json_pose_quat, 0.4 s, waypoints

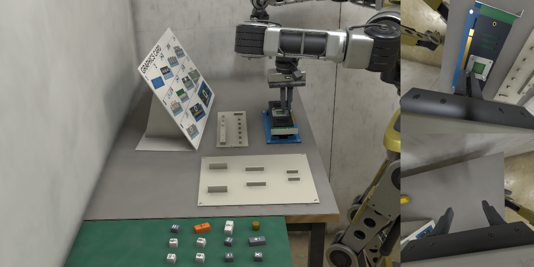R 560 -214 121, 0 0 -100, -88 -48 0, 67. L 347 51 64, 0 0 -100, 86 50 0, 7. Base. Camera -186 1391 722, 48 -75 -46, -86 -51 -7
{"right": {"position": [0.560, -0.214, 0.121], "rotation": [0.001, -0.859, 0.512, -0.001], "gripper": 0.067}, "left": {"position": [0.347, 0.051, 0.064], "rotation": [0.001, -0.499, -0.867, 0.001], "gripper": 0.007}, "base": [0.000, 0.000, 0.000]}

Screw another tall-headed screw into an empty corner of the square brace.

{"right": {"rotation": [0.002, -0.859, 0.512, 0.000]}, "left": {"rotation": [0.001, -0.498, -0.867, 0.001], "gripper": 0.017}}
